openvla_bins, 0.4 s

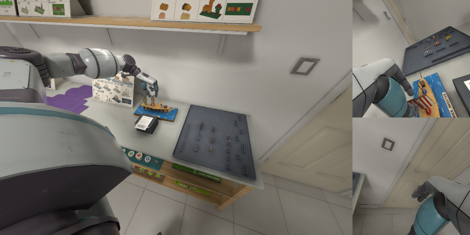R 556 38 167, 0 72 70, 74 -47 49, 119, tips 21 -14 152, 30 130 154, 6 130 155. L -172 -164 860, 11 75 66, -99 5 11, 8, tips 22 -38 153, 24 -79 155, 9 -54 92. Base. Head 48 44. Camera 639, 0 -72 -69

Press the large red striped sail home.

128 128 128 128 128 128 255 128 128 128 128 128 128 128 128 128 121 120 119 131 149 145 18 128 128 128 128 128 128 128 128 128 128 128 128 128 128
